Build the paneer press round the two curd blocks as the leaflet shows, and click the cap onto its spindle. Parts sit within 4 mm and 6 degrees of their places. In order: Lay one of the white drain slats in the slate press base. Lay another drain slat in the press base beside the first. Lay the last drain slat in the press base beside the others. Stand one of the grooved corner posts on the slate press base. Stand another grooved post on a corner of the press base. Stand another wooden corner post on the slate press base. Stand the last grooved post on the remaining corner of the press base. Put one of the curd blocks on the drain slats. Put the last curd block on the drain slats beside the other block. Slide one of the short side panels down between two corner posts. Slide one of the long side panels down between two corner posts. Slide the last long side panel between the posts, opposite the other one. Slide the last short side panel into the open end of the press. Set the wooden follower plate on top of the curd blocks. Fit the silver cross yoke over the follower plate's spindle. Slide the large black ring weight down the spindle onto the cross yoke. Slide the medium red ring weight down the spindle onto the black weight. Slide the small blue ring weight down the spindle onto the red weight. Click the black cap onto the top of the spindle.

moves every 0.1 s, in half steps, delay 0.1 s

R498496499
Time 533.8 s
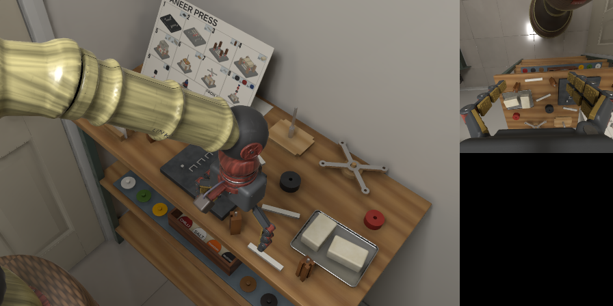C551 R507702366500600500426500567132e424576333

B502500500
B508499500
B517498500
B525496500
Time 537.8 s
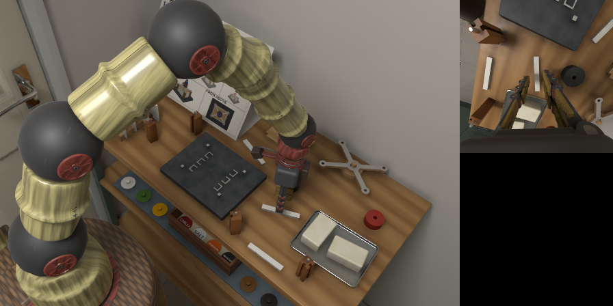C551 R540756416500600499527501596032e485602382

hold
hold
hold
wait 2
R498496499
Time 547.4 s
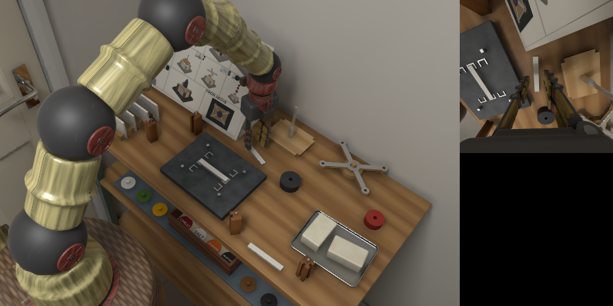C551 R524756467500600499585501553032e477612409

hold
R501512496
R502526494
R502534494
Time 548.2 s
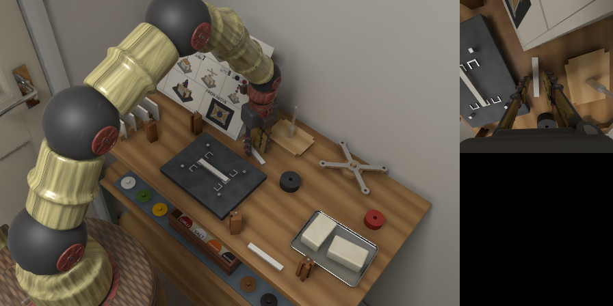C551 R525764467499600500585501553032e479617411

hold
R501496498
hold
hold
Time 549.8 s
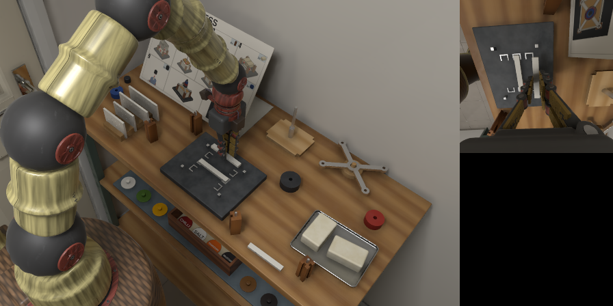C551 R502753452501600501566499575013e464600399

R495516494
R498512496
R500508497
hold
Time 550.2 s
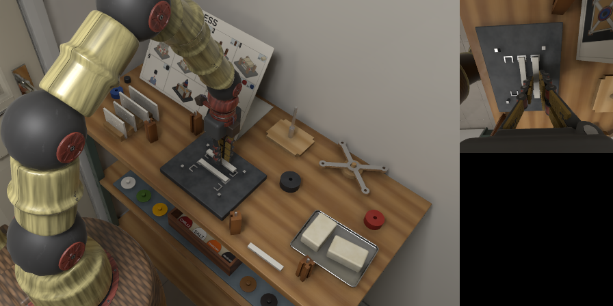C551 R500757451500600500566500575013e465602401

R501500498
hold
hold
R500496497500498500500
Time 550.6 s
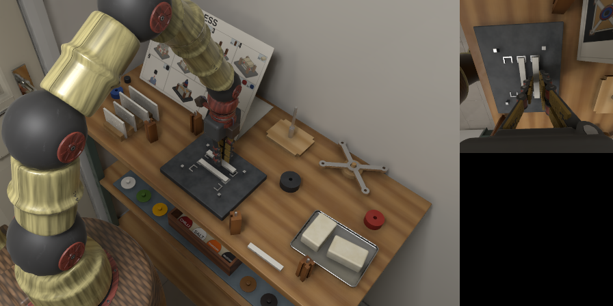C551 R500757451500600500566500575013e465602401

R500496497
R500496497500500500500
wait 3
R500500497
R501504496
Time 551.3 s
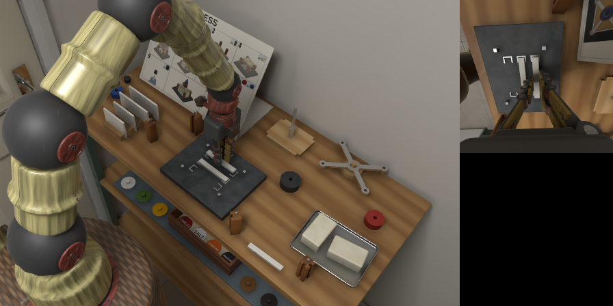C551 R500757451500600500566500576013e465602401

R501508496
R500508497
R500506497
R500504497
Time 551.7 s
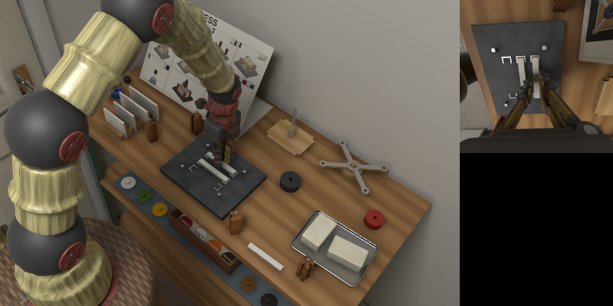C551 R500759451500600500566500576013e465603402

R500502497
hold
hold
R500500497500500500510
R500500497500500500508
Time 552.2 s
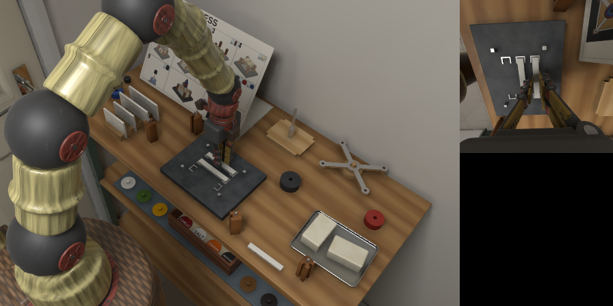C551 R500760451500600500566500575013e466604402

hold
hold
hold
hold
hold
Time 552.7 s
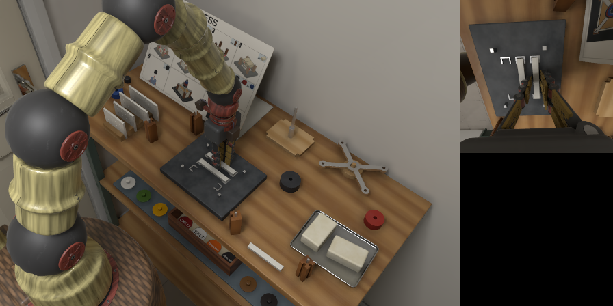C551 R500760451500600500566500575021e466604403

hold
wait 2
R504482495
R510466490500500500511
R528460476
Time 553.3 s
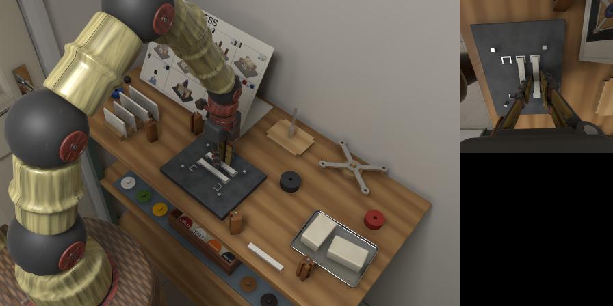C551 R501759451500600500566500575021e466603402

R545466459
R563472437
R572476422500498500500
R571480410
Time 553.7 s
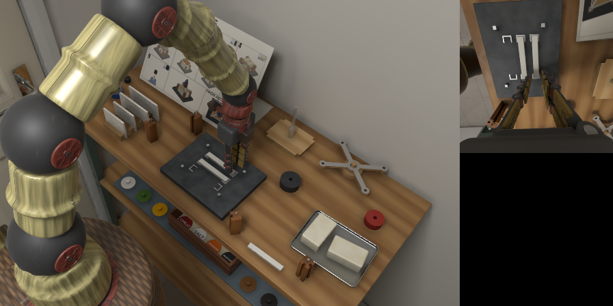C551 R511752442500600500566500576029e468599395

R565484404
R556490400498498499500
R550494395498496499500
R540498391
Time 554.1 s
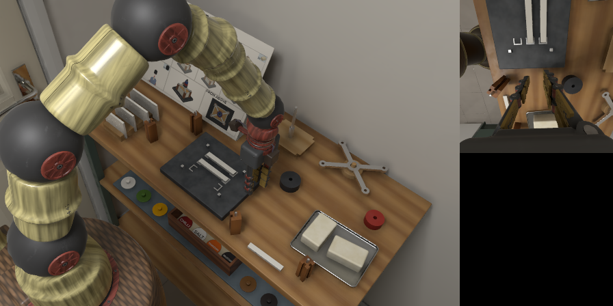C551 R525750420499600501564500577032e474596381

R533500388498498499500
R522504385498498499500
R514508386
R505514395498498499500
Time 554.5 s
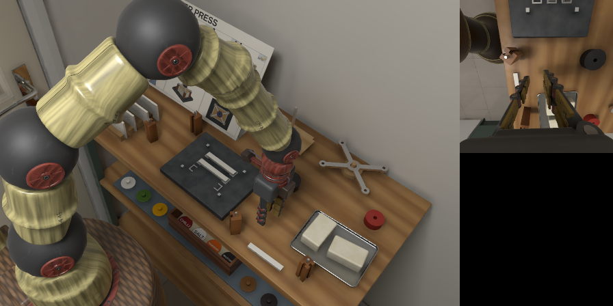C551 R530751400499600501563500578032e477595373

R499518407
R496522435
R494520461
R495512484
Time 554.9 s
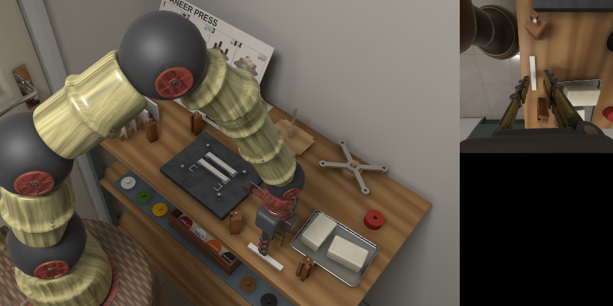C551 R530755383500600501562499578032e479595365

hold
hold
hold
hold
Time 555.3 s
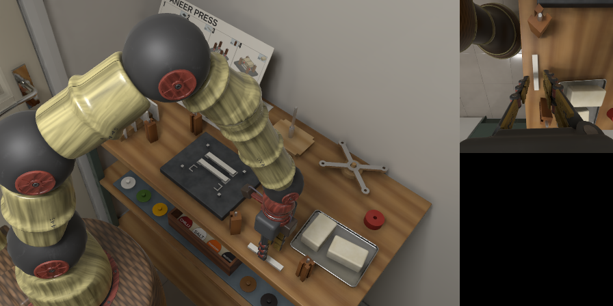C551 R530756382500600500562500578032e480596364

hold
hold
R496498499
R494498501
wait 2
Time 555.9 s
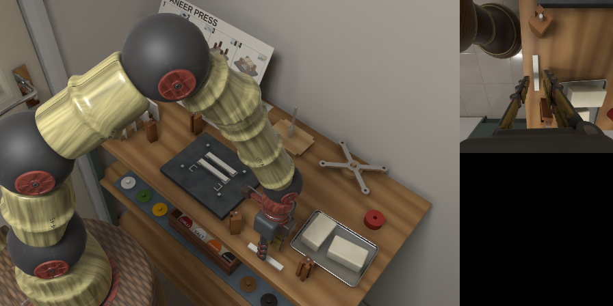C551 R529756382500600500562500578032e480596364

hold
R496512499
R494526501
R494534501
R497532500500500500476
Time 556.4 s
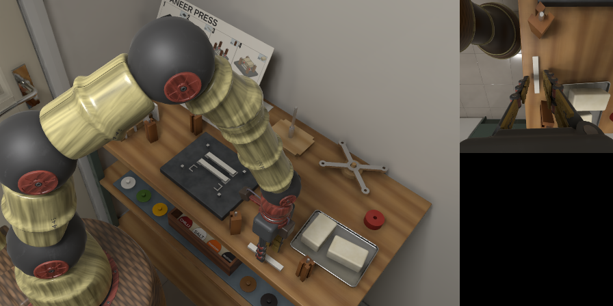C551 R529761382500600500562500578032e483599366

R496522499
R496514499
hold
hold
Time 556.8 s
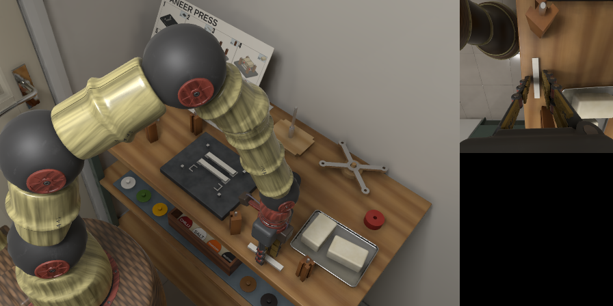C551 R529765382499600500562500578024e485601366

hold
hold
hold
hold
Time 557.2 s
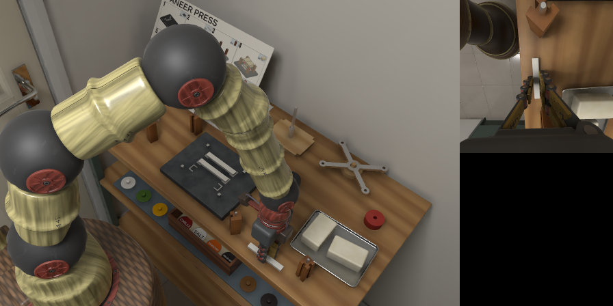C551 R529765382500600500562500578013e485601367

R499478502
R497458508
R495442534
R488440561
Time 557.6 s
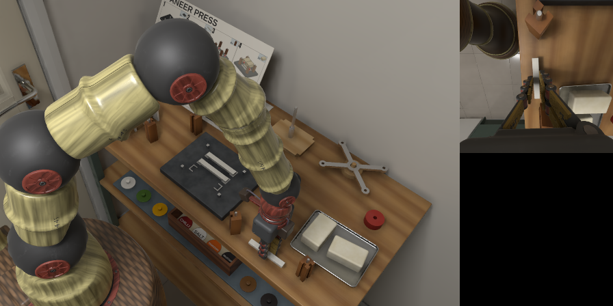C551 R529758385500600500562500578013e481597366

R482446586499502502500
R473456601
R462468606502502501500
R453476605503502500500
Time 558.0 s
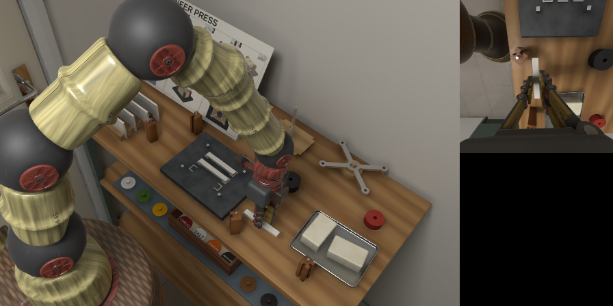C551 R525750402500600499563501578013e475594372

R441486598
R433492595502502501500
R423498588502504501500
R417502583
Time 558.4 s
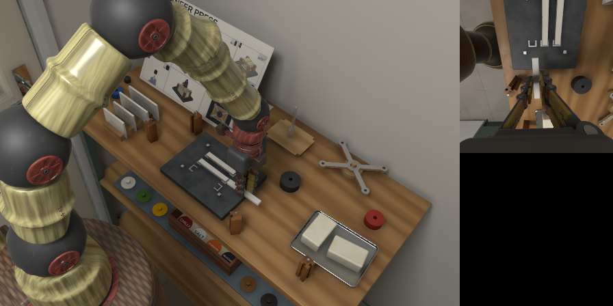C551 R513748422501600499564500577013e468593381

R411510571
R409516560
R419522542503502502500
R437526528
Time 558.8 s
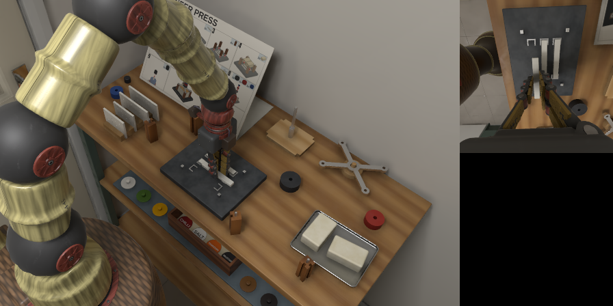C551 R495750436501600499565500576013e460593389

R466524512
R489522502
R500518497
R501514496500500500500
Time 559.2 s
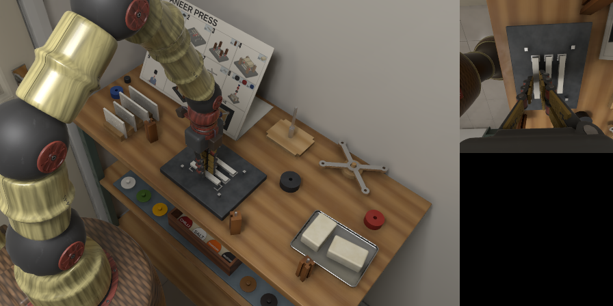C551 R489755439500600500565500576013e458596394

R500506497
hold
hold
hold
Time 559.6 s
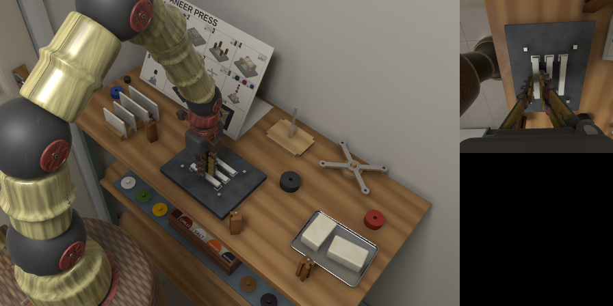C551 R489757439500600500565500576013e459597395

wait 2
R502498497
hold
R502496497
R501496496
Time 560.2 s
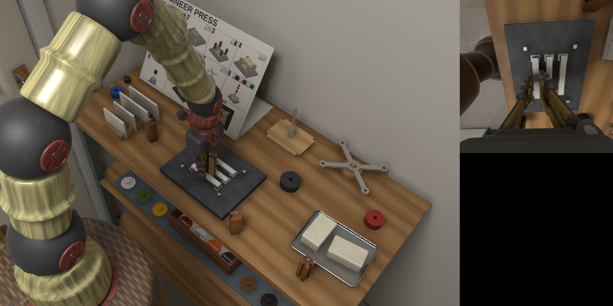C551 R490757439500600500565500576013e459597395

hold
hold
R500498497
R498502499
R498506499
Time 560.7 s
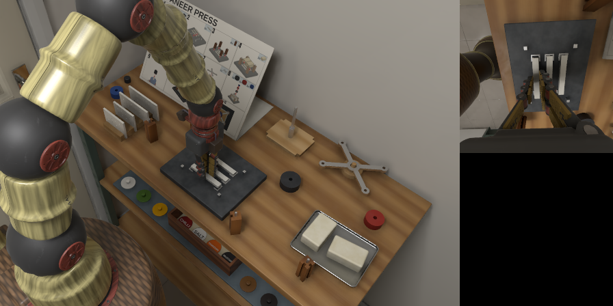C551 R490757439500600500565500576013e459597395

R498508499
R500508497
R500506497
R500496497
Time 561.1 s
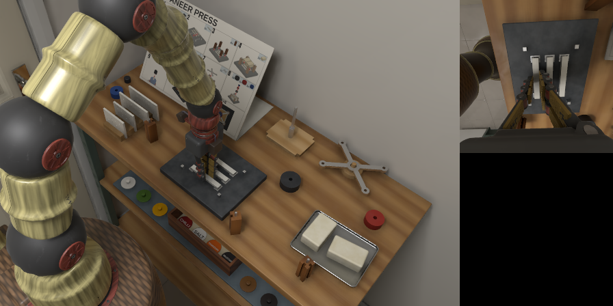C551 R489759439501600499566500575013e460598396

hold
hold
hold
hold
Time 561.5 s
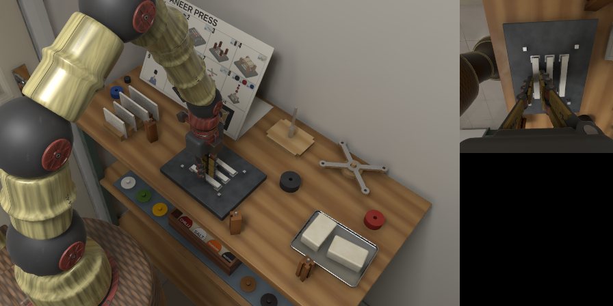C551 R489759439500600500565500576013e460598396

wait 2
R500496497502500501500
R500494497
R500496497
R500500497502500501500
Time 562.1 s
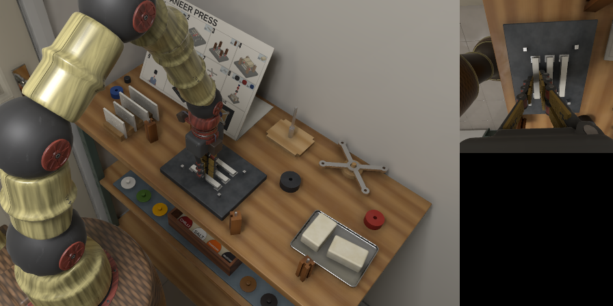C551 R489759439500600500565500576013e460598396

R500506497
R501506498
hold
R500500497
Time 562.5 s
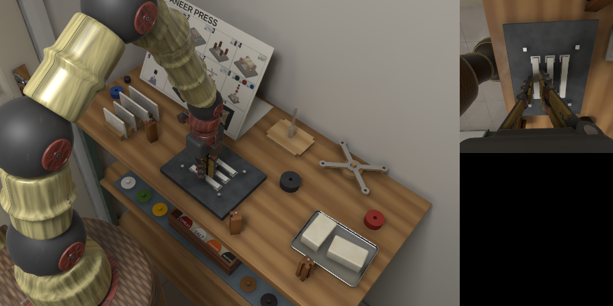C551 R489760439499600501565500576013e460599396

hold
hold
R500498497
hold
hold
hold
R500496497
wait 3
R500498497500500500510
R500498497500500500508
hold
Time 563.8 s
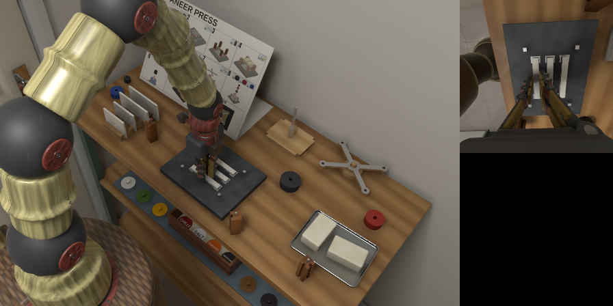C551 R489760439499600501565500576013e460599396

hold
hold
hold
hold
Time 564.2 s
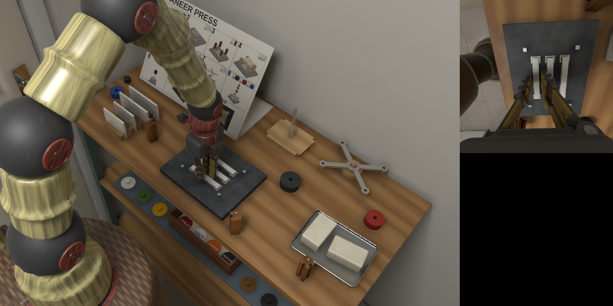C551 R489760439499600501565500576021e460599396

hold
R500482500
R499466504500500500525
R495452524
R490450545500502500500
R486448569500504500500
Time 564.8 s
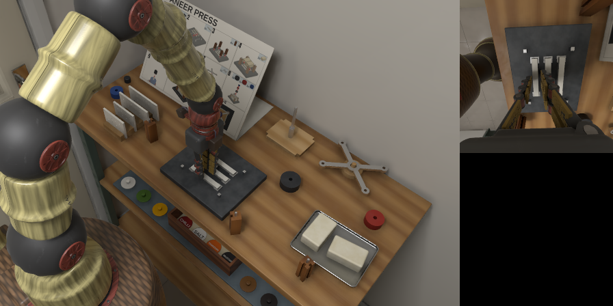C551 R489755441499600501565500576021e458596394

R484448583500506500500
R485448591500508500500
R484450593500508500500
R481454593500508500500
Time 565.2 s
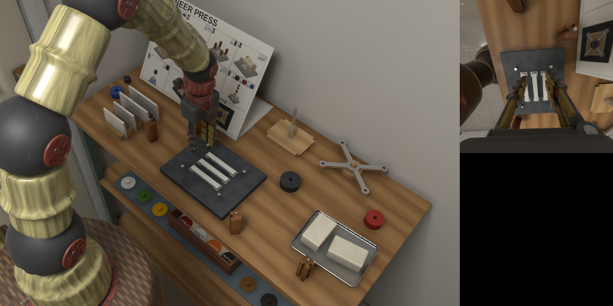C551 R486745458500600500569500573046e454594398

R481458593500508500500
R483466587
R485476578502504501500
R489488556
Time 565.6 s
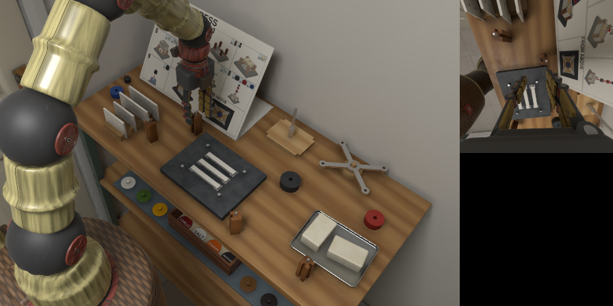C551 R482737477501600499572500569046e451597405

R492500534
R496502512
hold
hold
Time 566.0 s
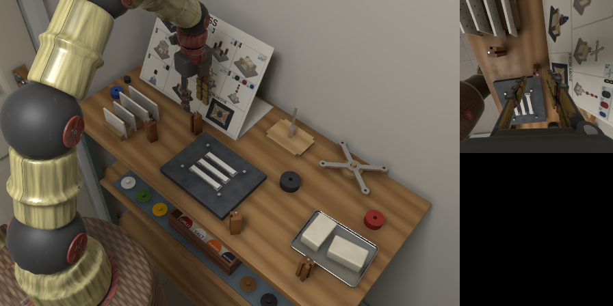C551 R481737486500600499573500568046e451600410

R501496496500500500500
hold
hold
R501514498
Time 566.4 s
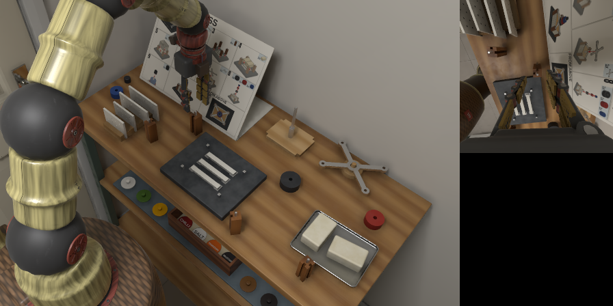C551 R481736486500600499573500568046e451600410

R502534497
R504554498
R504560501
R501554498
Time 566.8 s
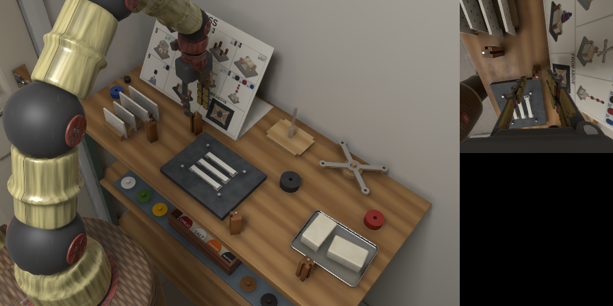C551 R481743486500600499573500568046e452603413

R500540497501500498471
R500522497
R500510497
R500502497
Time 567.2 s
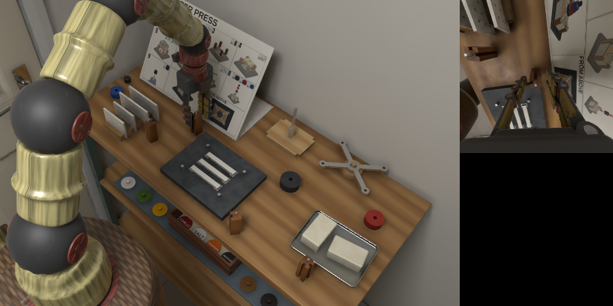C551 R481753487500600499573500568046e453608417

hold
hold
hold
hold
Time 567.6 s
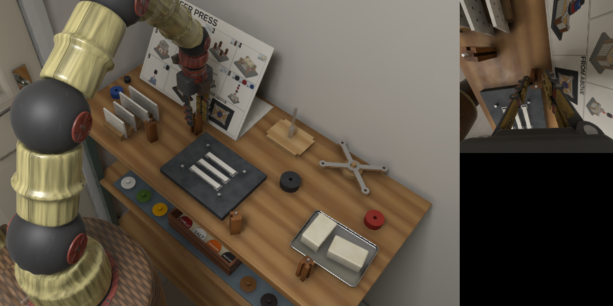C551 R481753487501600499573500568029e453609417

hold
R501480496
R504464491
R517448477
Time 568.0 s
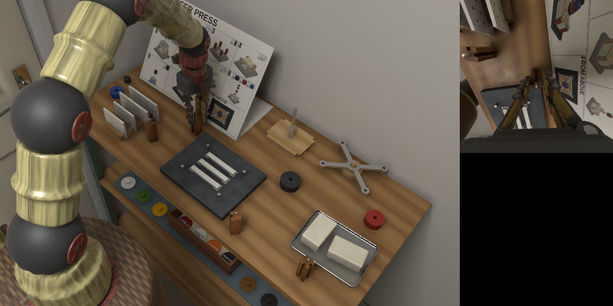C551 R481753486501600499573500568025e453608417

R530446455499498502500
R548450438500496500500
R562460426500494500500
R568472418499494502500
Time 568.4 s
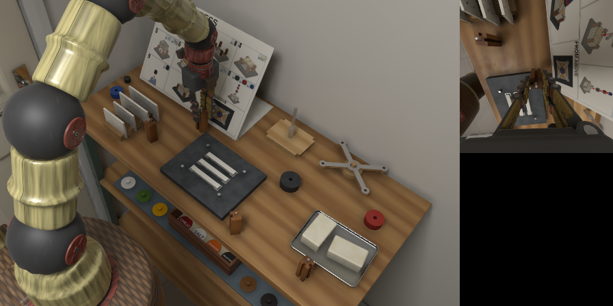C551 R487743479500600500572500569025e454601409

R568480418499494502500
R566488417498492499500
R566492417498492499500
R567496415498494499500
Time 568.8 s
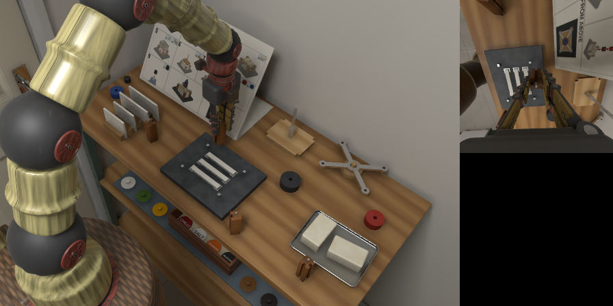C551 R501739463500600500569500573025e460596399

R566502420498496499500
R556510430498496499500
R542516446
R524518468
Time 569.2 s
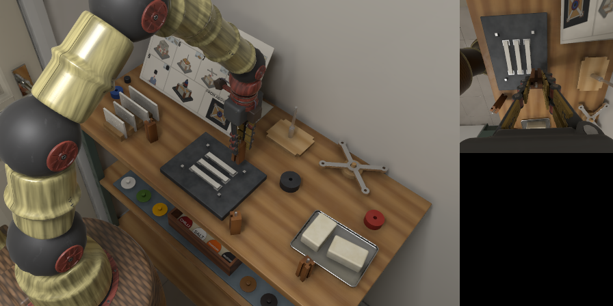C551 R513739447499600500566500575025e465595391

R509518484
R501510496
hold
R498498499
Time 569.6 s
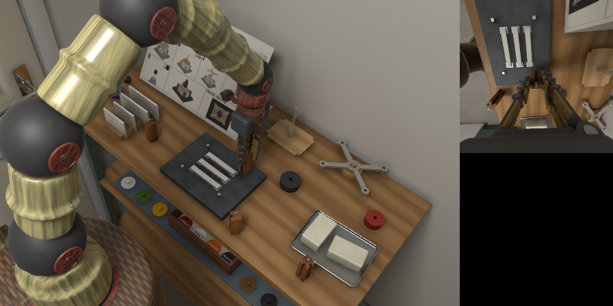C551 R517743443500600499566501575025e468596391

hold
hold
hold
R500500497
R501504496
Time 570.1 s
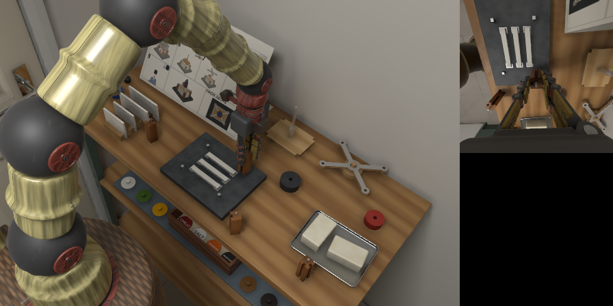C551 R517744443500600500566500575025e468596391

R501508496
R502508497
R501508498
R500508497
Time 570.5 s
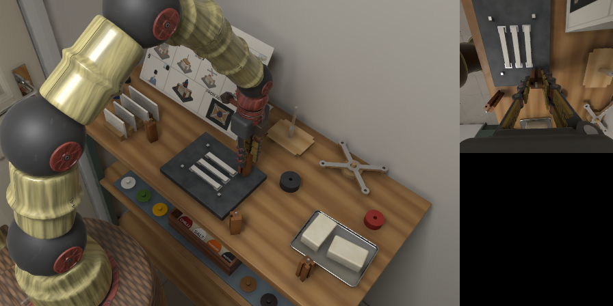C551 R517746443500600500566500575025e469597392

R500508497
R500508497
R500506497
R500502497
